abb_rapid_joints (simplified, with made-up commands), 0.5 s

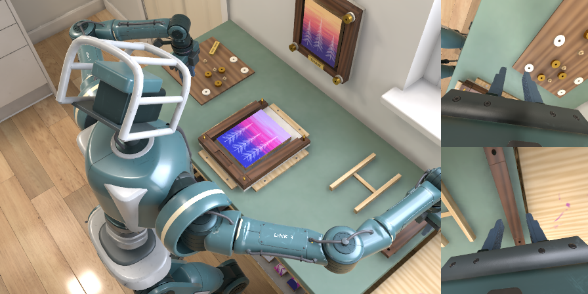R joints 84 51 -83 50 -94 90 -1, 560 -479 76, 0 1 -100, 1 -100 -1, 44. L joints 85 77 -78 121 93 -96 -22, 366 332 127, 0 -1 -100, 92 40 -1, 32. Torso joints 349. Base. Camera -143 -685 1261, 30 51 -81, 81 -59 -7
T_ROB_R: MoveAbsJ [84.3,50.9,-82.6,50.4,-94.4,90.0,-1.4], v10, fine, tool0;
T_ROB_R: g_MoveTo 44.3;
T_ROB_L: MoveAbsJ [85.1,76.9,-78.4,121.0,93.1,-96.3,-22.1], v10, fine, tool0;
T_ROB_L: g_MoveTo 32.5;
Set_torso [349.3];
Set_base [0.0,0.0,0.0];

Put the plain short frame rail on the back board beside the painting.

T_ROB_R: MoveAbsJ [82.4,49.1,-82.7,48.3,-94.4,87.8,-2.1], v40, fine, tool0;
T_ROB_L: MoveAbsJ [85.1,76.9,-78.4,121.0,93.1,-96.4,-22.1], v10, fine, tool0;
Set_base [0.0,0.3,-0.1];
